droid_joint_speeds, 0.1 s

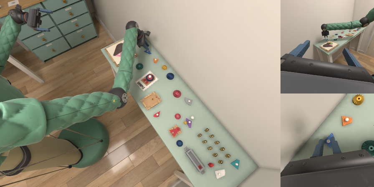R joints 37 11 -37 70 -2 -93 85, 927 -176 55, 28 -44 -85, -84 -54 0, 26. L joints -13 22 23 117 105 -73 91, 570 371 267, 49 -87 -7, -82 -43 -37, 110. Torso joints 901. Base. Camera 288 -581 936, 30 23 -92, 59 -81 -1

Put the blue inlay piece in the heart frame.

[-0.01, -0.01, 0.00, -0.10, -0.02, 0.10, 0.01, 0.76, 0.00, 0.00, 0.00, 0.00, 0.00, 0.00, 0.00, 0.00, -0.001, 0.000, 0.000, 0.00]
